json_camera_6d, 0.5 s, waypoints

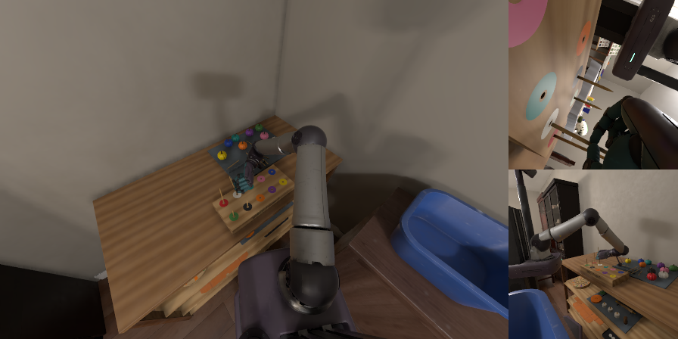R -97 88 775, -85 52 0, 43 69 -58, 0, tips 17 38 105, 19 53 108, 7 45 64, -10 42 57, -22 41 52. Base. Head -8 50. Camera 759, 0 -64 -77
{"arm": {"position": [-0.097, 0.088, 0.775], "rotation": [0.301, 0.498, 0.813, 0.427, 0.692, -0.582], "gripper": 0.000, "thumb": [0.017, 0.038, 0.105], "index": [0.019, 0.053, 0.108], "middle": [0.007, 0.045, 0.064], "ring": [-0.010, 0.042, 0.057], "little": [-0.022, 0.041, 0.052]}, "base": [0.000, 0.000, 0.000], "head": [-0.142, 0.876]}

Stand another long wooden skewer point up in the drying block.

{"arm": {"position": [-0.097, 0.091, 0.778], "rotation": [0.299, 0.498, 0.814, 0.427, 0.693, -0.580], "gripper": 0.000, "thumb": [0.018, 0.042, 0.103], "index": [0.020, 0.050, 0.106], "middle": [0.007, 0.045, 0.064], "ring": [-0.010, 0.042, 0.057], "little": [-0.021, 0.041, 0.052]}, "base": [0.000, 0.000, 0.000], "head": [-0.142, 0.876]}
